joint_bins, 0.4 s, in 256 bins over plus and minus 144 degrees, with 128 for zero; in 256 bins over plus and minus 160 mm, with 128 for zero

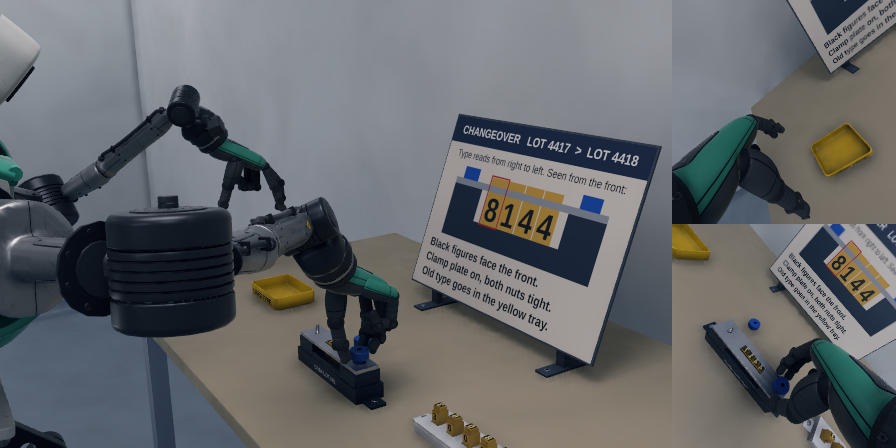R joints 119 69 -117 122 68 -49 42, 495 -203 69, 0 1 -100, 94 33 0, 29, tips 15 25 124, 23 69 125, 6 69 125, -10 40 66, -21 39 60. L joints 56 50 -27 113 49 -95 35, 541 251 158, 0 0 -100, -100 0 0, 96, tips 15 12 123, 23 -106 124, 6 -106 125, -10 -40 66, -21 -39 60. Torso joints 232. Base. Camera 11 -1055 511, 46 85 -27, 87 -48 -4

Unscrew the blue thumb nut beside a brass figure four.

124 115 132 127 122 100 175 79 128 128 128 128 128 128 128 128 128 128 128 128 128 128 128 128 128 128 128 128 128 128 255 128 128 128 128 128 128 128 128 128 128 128 128 128 128 128 129 128 128 128
